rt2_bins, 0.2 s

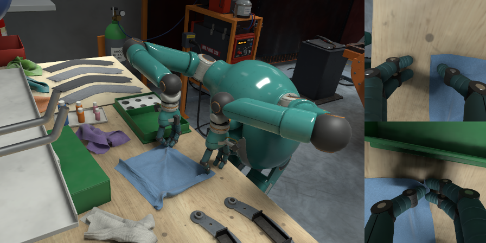R 417 -33 15, -1 1 -100, -100 -10 1, 0, tips 0 -7 143, 12 9 145, -12 7 144. L 370 161 18, 0 1 -100, 99 10 0, 35, tips 0 27 146, 12 -26 146, -12 -26 147. Base. Camera 978 697 654, -56 -66 -51, -79 61 7

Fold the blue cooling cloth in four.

0 128 128 128 128 128 128 255 128 128 128 128 128 128 128 128 128 127 129 127 128 128 128 181 128 128 128 128 128 128 128 128 128 128 128 128
